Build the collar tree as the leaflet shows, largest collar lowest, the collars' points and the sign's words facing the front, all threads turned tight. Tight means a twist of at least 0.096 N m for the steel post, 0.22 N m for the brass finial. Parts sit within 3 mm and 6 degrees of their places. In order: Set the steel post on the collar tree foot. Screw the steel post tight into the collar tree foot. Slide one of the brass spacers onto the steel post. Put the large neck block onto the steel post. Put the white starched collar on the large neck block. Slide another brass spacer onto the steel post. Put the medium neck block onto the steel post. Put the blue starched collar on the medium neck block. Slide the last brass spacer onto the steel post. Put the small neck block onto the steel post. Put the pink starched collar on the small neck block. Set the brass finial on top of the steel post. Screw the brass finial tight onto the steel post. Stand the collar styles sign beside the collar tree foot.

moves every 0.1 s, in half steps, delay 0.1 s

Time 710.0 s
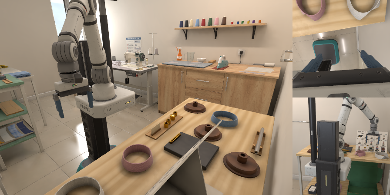C521 R431568396500600499431499428110e429460475

hold
B500500501
B500500505
B500500510
B500500518
B500500526
R502500500 B500500534
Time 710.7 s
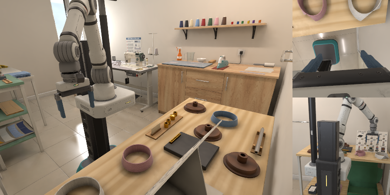C521 R433568397500600499432499427110e429460475

B500500540
B500501547
B500501554
B500501561
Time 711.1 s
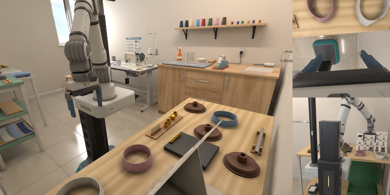C521 R442568398500600499438499422110e432460476

B501502567
R502500500 B500502572
B500502578
B500503584
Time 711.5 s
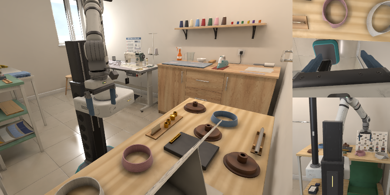C521 R458568402500600499449499414110e437460478

R504500502 B500504590
B499503594
B500505599
B501506603
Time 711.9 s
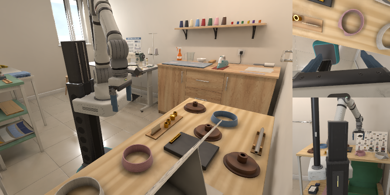C521 R477568411501600499466500406110e443460481

B500505609
B501507613
R502500500500498500500 B501509614
R506500505 B499507618
